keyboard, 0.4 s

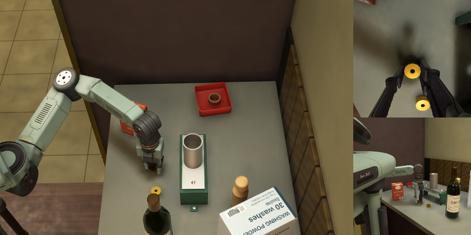R -141 1414 846, 0 100 0, 99 0 -16, 32. Base. Camera 1442, -3 80 60, 100 4 0

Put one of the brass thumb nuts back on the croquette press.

> r7 x32
